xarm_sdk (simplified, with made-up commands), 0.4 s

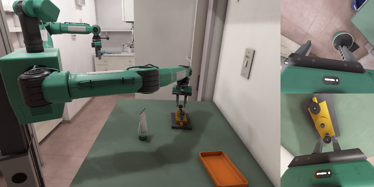R 786 -128 1096, 0 0 -100, -77 63 0, 32. L 418 525 1319, 0 0 -100, 0 -100 0, 110. Base. Camera 189 -931 1546, 35 86 -36, 92 -38 -1
right.set_servo_cartesian([786.5, -128.5, 1096.3, -179.9, -0.1, -129.2])
right.set_gripper_position(244)
left.set_servo_cartesian([418.4, 525.3, 1318.6, 179.9, 0.0, 0.1])
left.set_gripper_position(850)
base.move(0.0, 0.0, 0.0)

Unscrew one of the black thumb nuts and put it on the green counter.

right.set_servo_cartesian([786.0, -128.5, 1096.6, -179.9, -0.2, -129.3])
right.set_gripper_position(0)
left.set_servo_cartesian([418.4, 525.2, 1318.7, 180.0, 0.0, 0.1])
